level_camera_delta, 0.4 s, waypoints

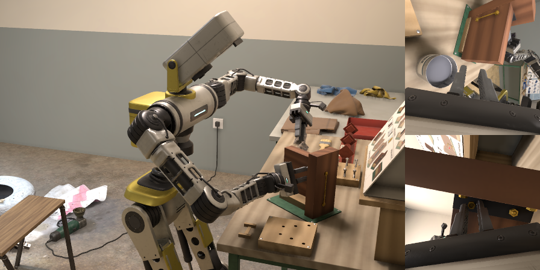R 372 702 1594, 93 -11 36, 23 92 -32, 18. L 378 660 1848, -17 64 -75, -57 -68 -45, 24. Base. Camera 1667, 0 33 94, 100 0 0

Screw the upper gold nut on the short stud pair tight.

R502499498482500487491 L500500500 B500500500
